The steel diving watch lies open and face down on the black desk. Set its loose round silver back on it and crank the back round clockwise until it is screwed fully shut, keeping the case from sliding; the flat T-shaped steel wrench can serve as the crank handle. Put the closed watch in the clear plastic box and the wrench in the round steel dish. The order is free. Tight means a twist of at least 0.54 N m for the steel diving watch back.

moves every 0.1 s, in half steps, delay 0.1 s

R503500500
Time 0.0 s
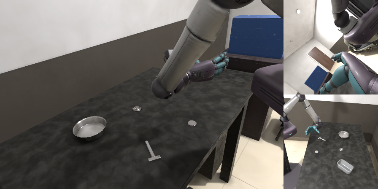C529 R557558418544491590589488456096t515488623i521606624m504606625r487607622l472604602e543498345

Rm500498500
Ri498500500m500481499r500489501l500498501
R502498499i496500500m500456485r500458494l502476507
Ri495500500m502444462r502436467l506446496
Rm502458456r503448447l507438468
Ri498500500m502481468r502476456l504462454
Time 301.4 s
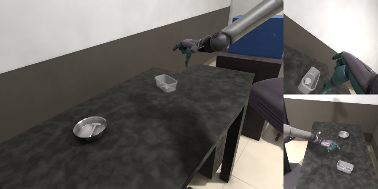C529 R543576482468582548455443568072t515488623i515606624m507544574r490541566l478539560e647501434

hold
hold
hold
hold
hold
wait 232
done
